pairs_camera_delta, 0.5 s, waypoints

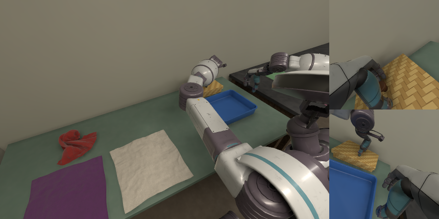R 587 -157 1077, 6 76 65, -17 -64 75, 61, tips 21 17 154, 30 98 155, 5 98 155. L 320 -223 1299, 3 76 65, 38 59 -71, 61, tips 21 -13 153, 29 -96 155, 6 -93 154. Base. Camera 773, -5 -76 -65

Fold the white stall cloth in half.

R: position x=+0 y=+0 z=+1 rotation rx=-0.1 ry=+0.0 rz=+0.0 grip=-11 thumb thumb_x=+0 thumb_y=+5 thumb_z=+0 index index_x=+0 index_y=-5 index_z=+0 middle middle_x=+1 middle_y=-5 middle_z=+0 | L: position x=-10 y=-34 z=-40 rotation rx=+0.1 ry=-0.2 rz=+0.2 grip=-14 thumb thumb_x=+1 thumb_y=-13 thumb_z=+0 index index_x=+0 index_y=+7 index_z=+0 middle middle_x=+0 middle_y=+2 middle_z=+0 | base forward=+0 left=+0 turn_left=+0.0
